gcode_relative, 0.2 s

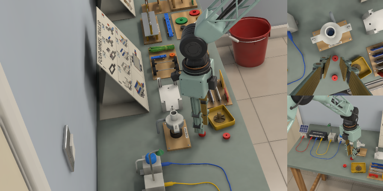R 916 -238 60, 0 0 -100, -46 -89 0, 36. Camera 1065 984 1196, 2 -78 -62, -99 8 -14

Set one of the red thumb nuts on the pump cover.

G91 G1 X0.1 Y0.0 Z-17.1
